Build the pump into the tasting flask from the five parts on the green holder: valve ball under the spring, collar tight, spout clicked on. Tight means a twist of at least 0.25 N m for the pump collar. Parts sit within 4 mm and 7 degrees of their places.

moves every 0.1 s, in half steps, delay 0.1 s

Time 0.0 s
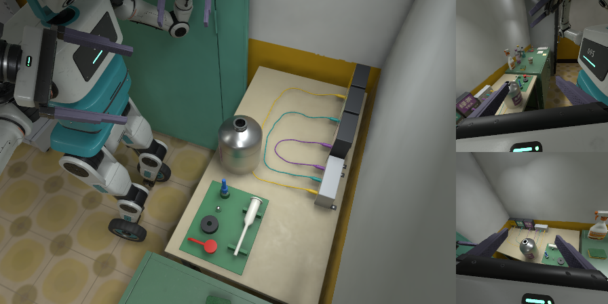C557 R454610359587546516497539408128e374637306 L466647460496531405400500504128e446697534

hold
B505500495
B518500482
B533499467
R507504496 B542498459
L504502495 B541499461
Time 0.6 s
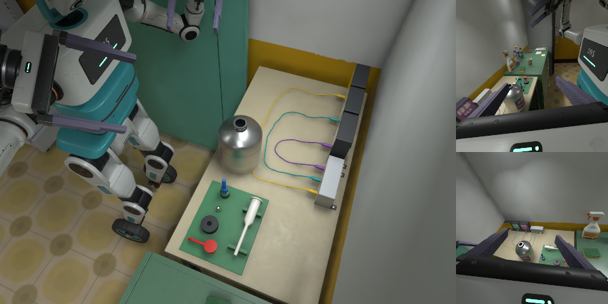C557 R457609351588546510490539408128e374637304 L476647451489531405401500511128e458697528

B530499471
B513500486
R495498504 L495498504
hold
L500500503
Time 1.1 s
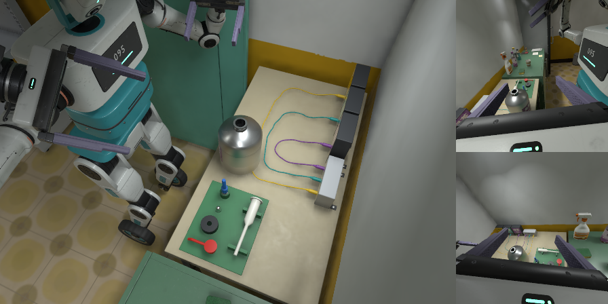C557 R461610342589546504484539409128e374638300 L487647440482531406402500519128e478697516

hold
R502500499
hold
hold
hold
R514506504497496502460
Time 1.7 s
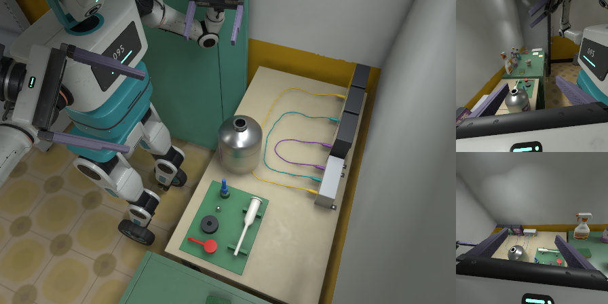C557 R461610342589546504484539409128e374637300 L486647440483531406402500518128e477697516

R530512509493490508460
R551520516489484511460
R564526521486480514460
R571530523482478516468
R573532522482476516500
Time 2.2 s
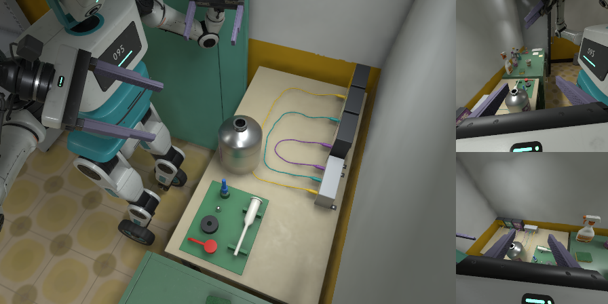C557 R471614345584554510492531405088e386636301 L487647440483531406402500518128e477697516

R571534523482476516500
R570536521482476516500
R564542521482476516500
R558550518482476516500
R551554516482476516500
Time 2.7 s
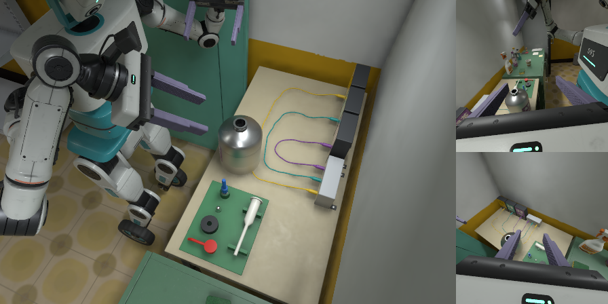C557 R491624351570569518511514402060e407634306 L487647440483531406402500518128e477697516

R547558514482476516500
R543564512482476516500
R539568510482476516500
R533572510482476516500
R529574508481474518500
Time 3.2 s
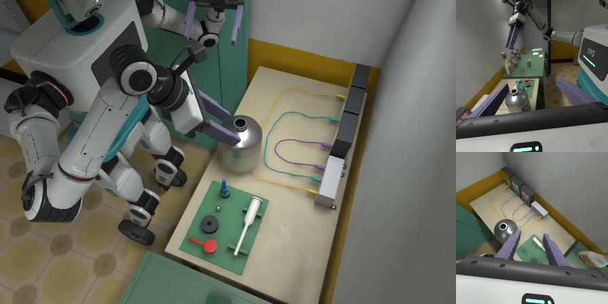C557 R504641355552583520533501406060e421635312 L487647440483531406402500518128e477697516

R526574507481474518500
R525576506482476516500
R521578504482476516500
R518580504482476516500
R518580504482476516500
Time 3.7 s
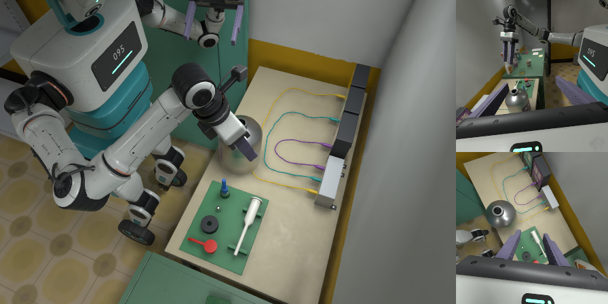C557 R511663357532594515556494417060e431638319 L487647440483531406402500518128e477697516

R518582504481476518500
R518582504481476518500
R518580504482476516500
R518580501482476516500
R518582501482476516500
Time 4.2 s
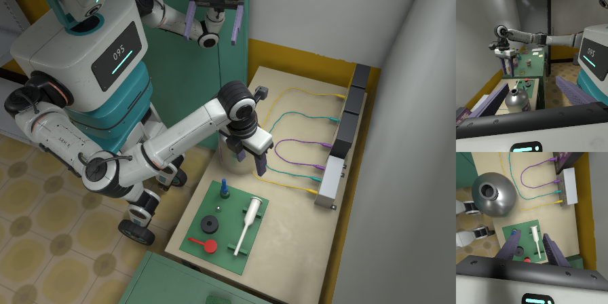C557 R516686358513599503575492434060e441642329 L487647440483531406402500518128e477697516

R518582501482476516500
R518580501482476516500
R517576502482476516500
R517570502484478512500
R514554502489484509500
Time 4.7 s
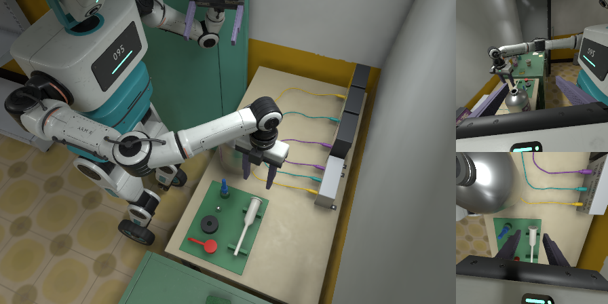C557 R521708358496599487589498455060e451648346 L487647440483531406402500518128e477697516

R509534498492490506500
R504516499
hold
hold
hold
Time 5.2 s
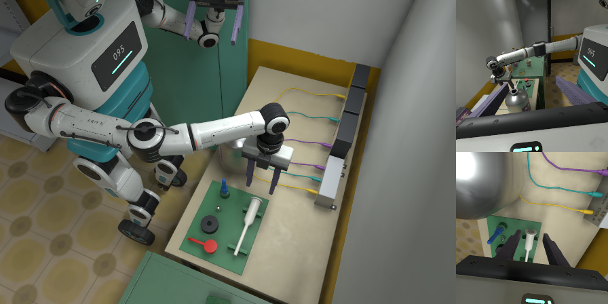C557 R523717358492598481593500463060e455651356 L487647440483531406402500518128e477697516

R498514497
R495532494
R494546489
R494552487
R494550489
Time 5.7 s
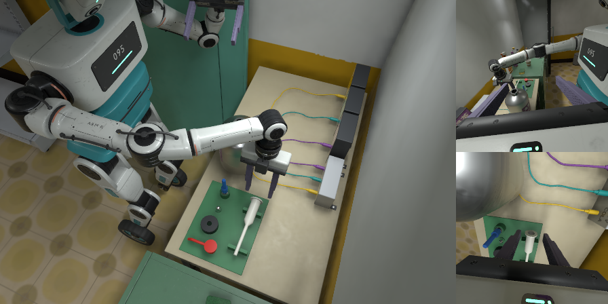C557 R522723356492598481593500463060e454654354 L487647440483531406402500518128e477697516

R497540492
R498528494
R499516496
R499508498
hold
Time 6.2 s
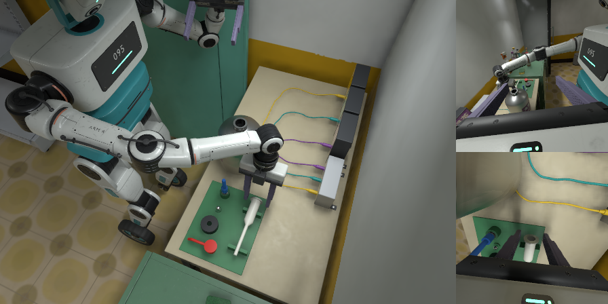C557 R521733354492598481593500463060e453659353 L487647440483531406402500518128e477697516

hold
R500498500500500500460
R500498500500500500460
R500500500500500500460
R500500500500500500460
R500500500500500500490
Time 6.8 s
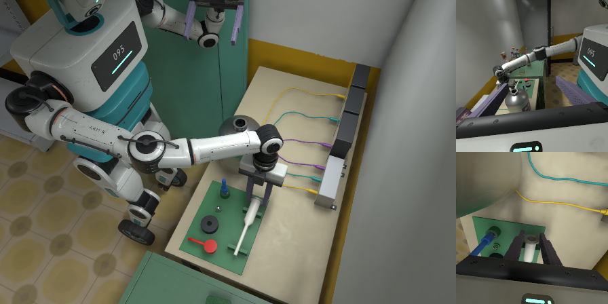C557 R521733354493598481593500463039e453659353 L487647440483531406402500518128e477697516

R500500500500500500490
R500500500500500500490
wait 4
R500482500
R500460500
R498438504508502494500
R497424510517506489500
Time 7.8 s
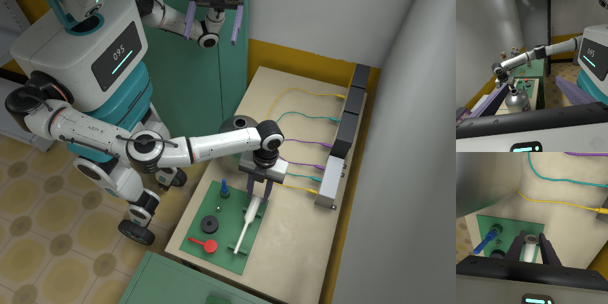C557 R521727355493598482593499463039e453657352 L487647440483531406402500518128e477697516

R494418512524508486500
R494418515526508482500
R494418515528508481500
R494416515528508481500
R494418515528508481500
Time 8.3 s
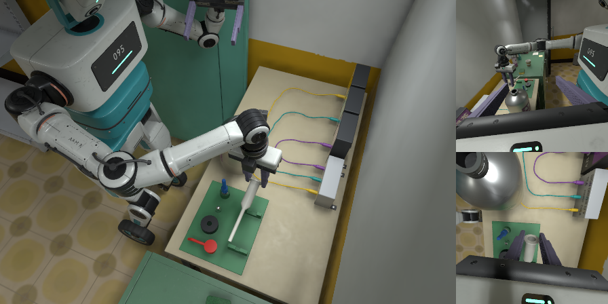C557 R520704358510599505589493455039e444650333 L487647440482531406402500518128e477697516

R495420517529508482500
R497420515529508482500
R496418514528508481500
R494418515528508481500
R494420515528510481500
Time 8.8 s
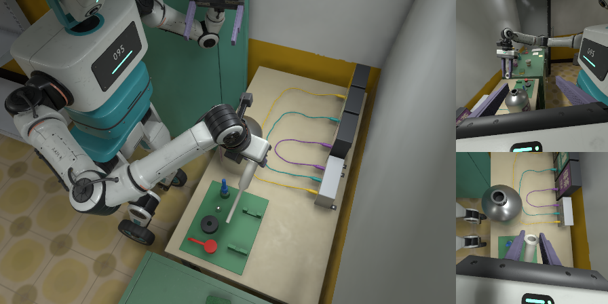C557 R518681362530591529583490446039e433648321 L487647440482531406402500518128e477697516

R492422516530510479500
R488422517530508479500
R486422518528508481500e467516478
R485424520528508481500
R480426520528508481500
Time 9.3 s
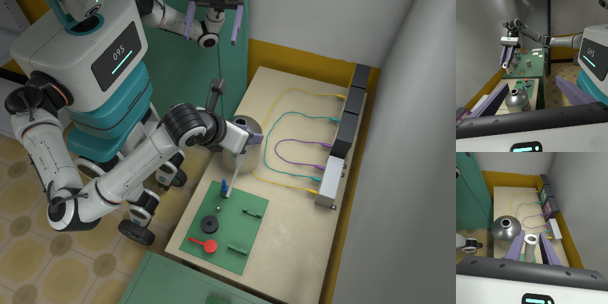C557 R515659367550572548576490436039e423650313 L487647440482531406402500518128e477697516

R477428523528508481500
R471434528528508481500
R465442530528508481500
R456450535530508479500
R447460539527506479500
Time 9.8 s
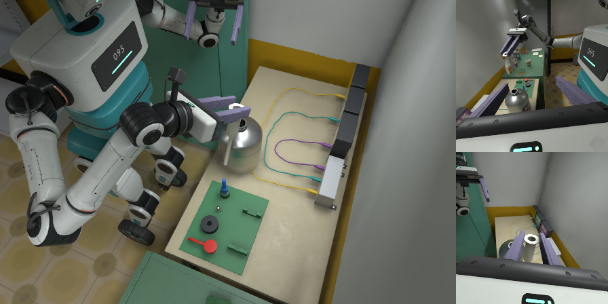C557 R507641375566546559568494427039e412655307 L487647440482531406402500518128e477697516

R444468539525506480500
R448472538523506484500
R461480528519504488500
R475488520511502491500
R487494510
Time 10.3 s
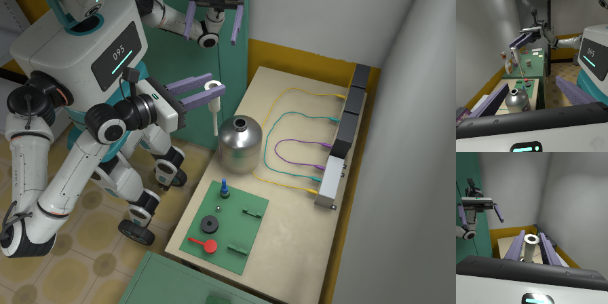C557 R494633384576522562563500423039e397661303 L487647440482531406402500518128e477697516

R497498502502500499500
hold
hold
R514504512
R531512524
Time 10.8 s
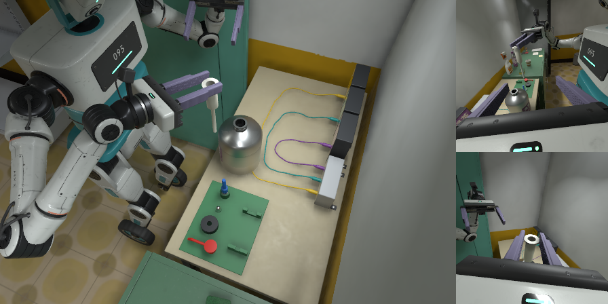C557 R493633385576520562563500422039e395661303 L486647440483531406402500518128e477697516

R551520539
R562526550
R562538550
R555554544502502499500
R533576525
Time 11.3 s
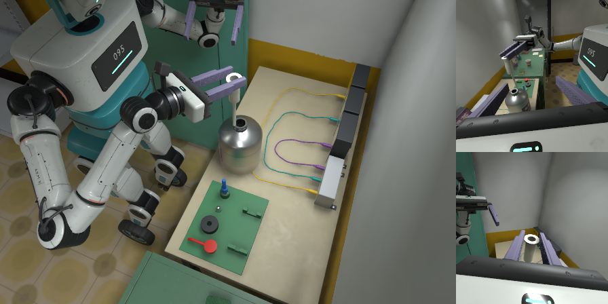C557 R508641397576521562563500423039e411666309 L487647440483531406402500518128e477697516

R509594508
R499594498
R499584498
R500574500e473524501
R500566500
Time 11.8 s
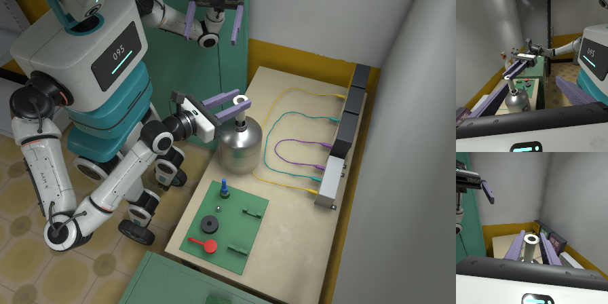C557 R511664399576520562563500422039e407679312 L487647440483531406402500518128e477697516

R500568500
R500568500
R499554498
R499538498
R500526500
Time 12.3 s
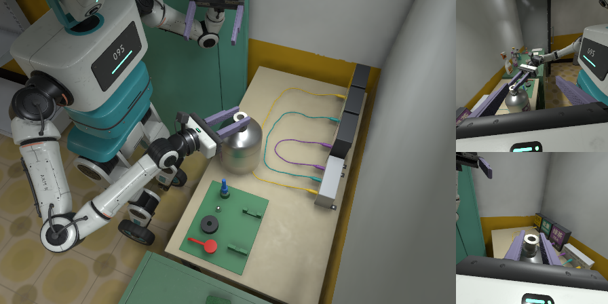C557 R511681399576520562563500422039e401685313 L487647440483531406402500518128e477697516

R500520500
R500510500
hold
hold
R500500500500500500518
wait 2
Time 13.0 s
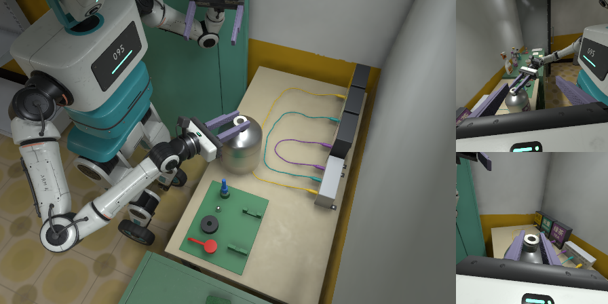C557 R511685399576520562563500422039e400686314 L487647440483531406402500518128e477697516

hold
hold
hold
R495492497
R486480488
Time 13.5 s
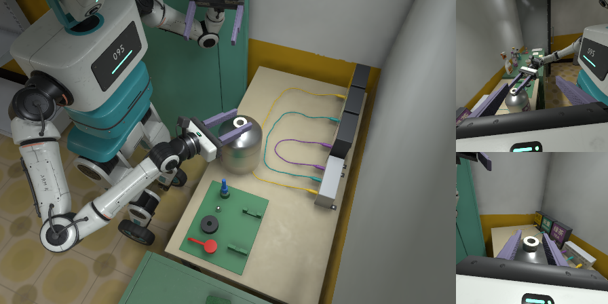C557 R511685399576520562563500422057e400686314 L487647440483531406402500518128e477697516

R478472472495498504473
R473474453489498511500
R475486439484498518500
R478498433479498525500
R481508431475498527500
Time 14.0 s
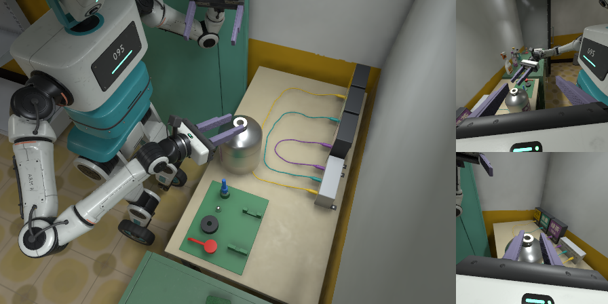C557 R505679389574530560564499423031e395675307 L487647440483531406402500518128e477697516

R481510431475496527500
R482512432477496526500
R483514437477498526500
R484520441475498527500
R485528446475498527500
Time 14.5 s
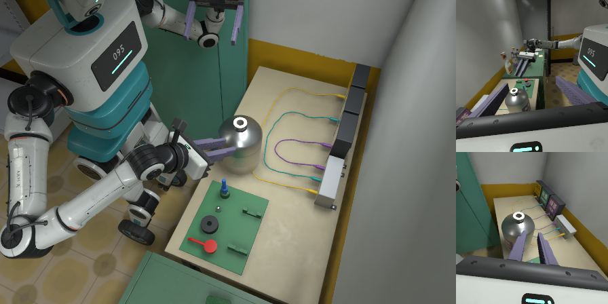C557 R499682370561560552566499425030e394663303 L487647440483531406402500518128e477697516

R484536451475498527500e527476502
R485542456475498527500
R486546463474498525500
R488552469474498525500
R489560473475498527500
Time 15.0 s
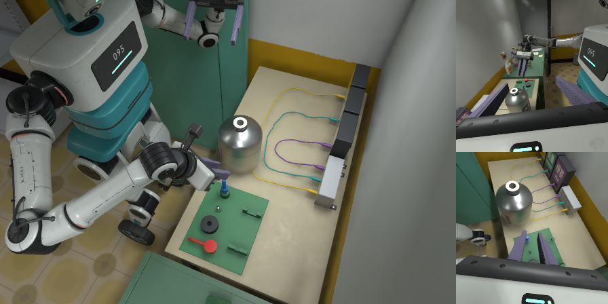C557 R495692357541584536568498427030e402658304 L487647440483531406402500518128e477697516

R490566480475498527500
R490568485475498527500
R490570485475498527500
R490568485474498525500
R492562486477498523500
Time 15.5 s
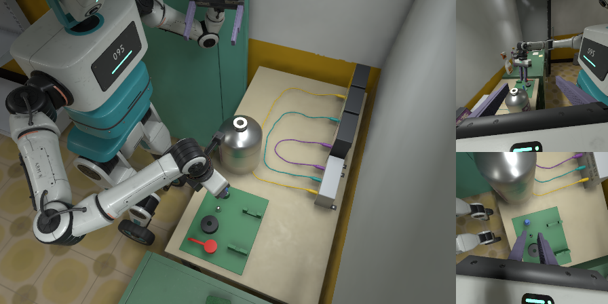C557 R492710351516598515570500429030e415659309 L487647440483531406402500518128e477697516

R494550489482498519500
R495536494487498513500
R498520497492500506500
R499508498497500502500
hold
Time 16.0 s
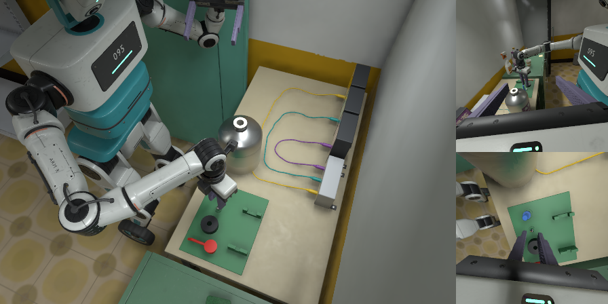C557 R490723349500600500571500430030e424661315 L487647440483531406402500518128e477697516

hold
hold
hold
R500518500
R501538502
R501548502
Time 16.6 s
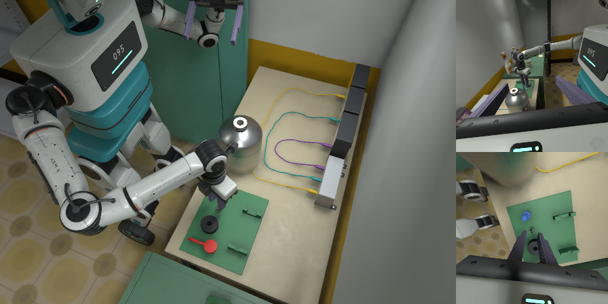C557 R490725349500600500571500430030e424661315 L487647440483531406402500518128e477697516

R501546502
R500534500
R500520500
R500510500
hold
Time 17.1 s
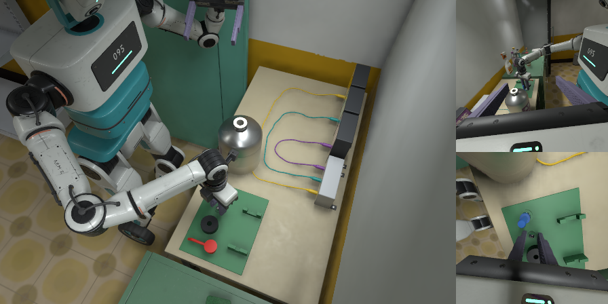C557 R491735349500600500571500430030e423666316 L487647440483531406402500518128e477697516

hold
R500500500500500500481
hold
hold
hold
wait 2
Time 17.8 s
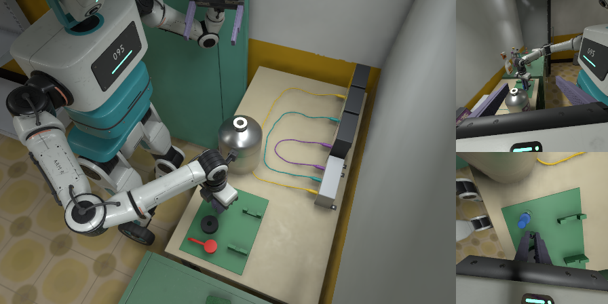C557 R491735349500600500571500430014e423666316 L487647440483531406402500518128e477697516

hold
R500500500500500500496
R500500500500500500505
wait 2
R500482500
R500462500500500497500
R501438502505502493500
R504418502508502491500
R504408502511502489500
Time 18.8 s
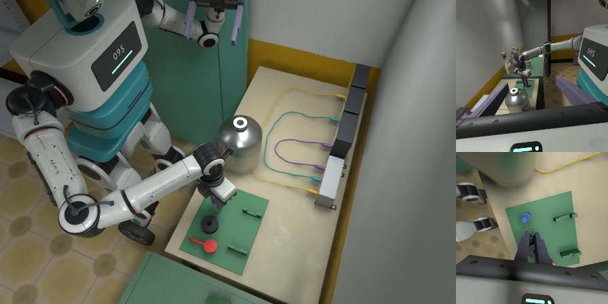C557 R491724349503600503571499429014e422663314 L487647440483531406402500518128e477697516

R505402506516504485500
R507400512518504484500
R509402521518504484500
R514410540518504481500
R520422561520504480500
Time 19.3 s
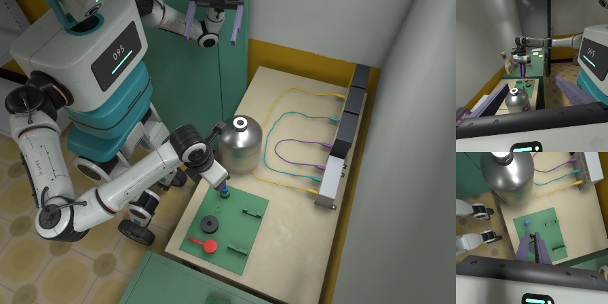C557 R493697353519597517568499427014e416655309 L487647440482531406402500518128e477697516

R523440578520504480500
R525456590518506481500e517494509
R525470597516506482500
R527476599516504482500
R526482591516502485500
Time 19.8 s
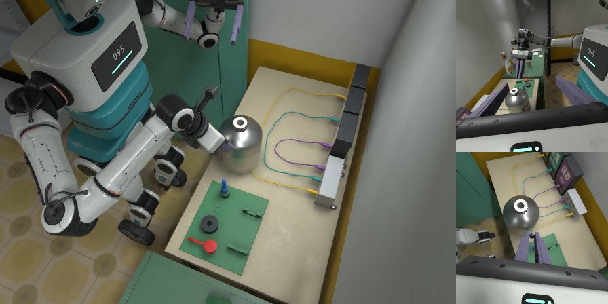C557 R500684377538587530564499423014e420653311 L487647440482531406402500518128e477697516

R522484580514502486500
R514488560511502489500
R510492538507502492500
R505496519
R502500506
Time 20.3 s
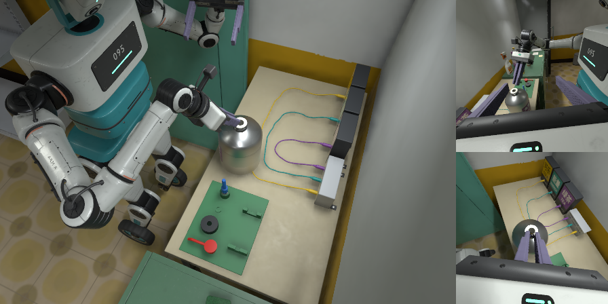C557 R504680394547580538563500422014e427655316 L487647440483531406402500518128e477697516

hold
hold
R509504505
R520508512
R521512517
R517514512500500497500
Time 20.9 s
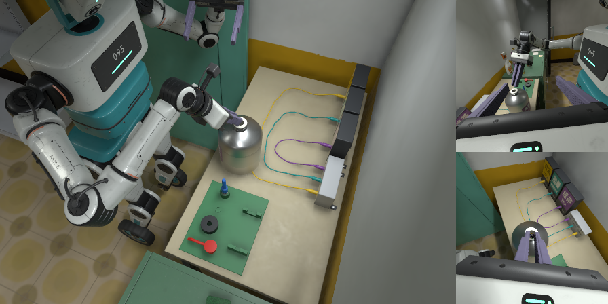C557 R506681396547580538563500422014e429656318 L487647440483531406402500518128e477697516

R509516505
R502516503
R500510503
R500504500
hold
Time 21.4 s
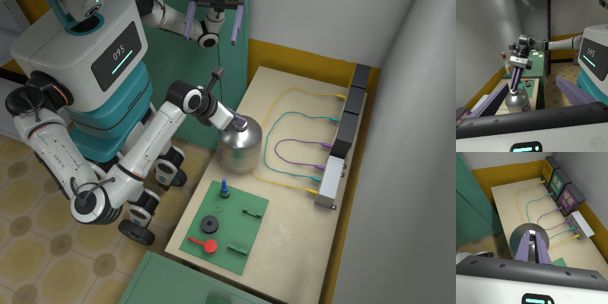C557 R509685397548579538563500422014e430658319 L487647440483531406402500518128e477697516

hold
R500500500500500500514
hold
hold
hold
R497496500
